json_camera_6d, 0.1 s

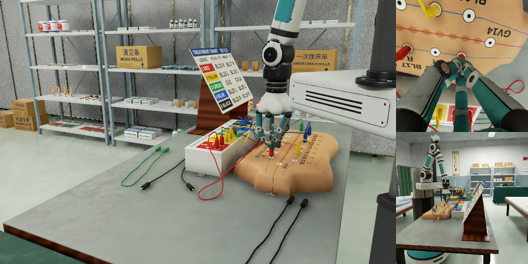R 222 29 944, 1 96 27, -95 10 -31, 6, tips 0 -8 149, 4 1 149, 4 12 149, -8 9 147, -9 -2 145. Base. Camera 395, -1 -96 -27
{"arm": {"position": [0.222, 0.029, 0.944], "rotation": [0.326, 0.251, -0.911, -0.945, 0.100, -0.311], "gripper": 0.006, "thumb": [0.000, -0.008, 0.149], "index": [0.004, 0.001, 0.149], "middle": [0.004, 0.012, 0.149], "ring": [-0.008, 0.009, 0.147], "little": [-0.009, -0.002, 0.145]}, "base": [0.000, 0.000, 0.000]}

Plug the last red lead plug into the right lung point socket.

{"arm": {"position": [0.223, 0.038, 0.946], "rotation": [0.326, 0.250, -0.912, -0.945, 0.102, -0.310], "gripper": 0.006, "thumb": [0.000, 0.011, 0.137], "index": [-0.021, 0.006, 0.133], "middle": [-0.008, -0.011, 0.133], "ring": [0.006, -0.008, 0.133], "little": [0.008, 0.003, 0.134]}, "base": [0.000, 0.000, 0.000]}
